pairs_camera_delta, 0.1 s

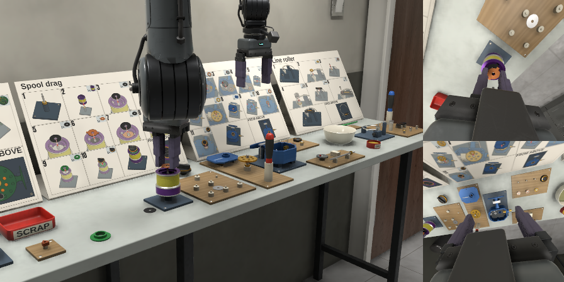R 123 -175 1465, 0 96 27, 75 -17 64, 94. L -102 48 1153, 0 96 27, 91 11 -40, 26. Camera 1254, 0 -96 -27

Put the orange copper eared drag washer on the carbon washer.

L: position x=+0 y=+4 z=+1 rotation rx=+0.0 ry=+0.5 rz=+0.1 grip=-3
